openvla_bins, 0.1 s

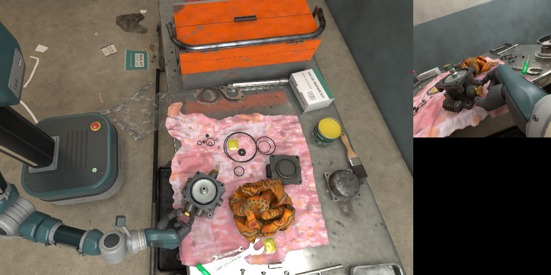R -67 244 797, 55 -45 71, 84 34 -43, 18, tips 14 24 125, 16 70 126, 7 44 76, -10 41 67, -21 40 60. Camera 862, 2 -41 -91

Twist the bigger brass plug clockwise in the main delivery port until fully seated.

128 128 128 128 128 128 34 123 131 128 133 125 128 128 128 128 128 128 128 128 128 128
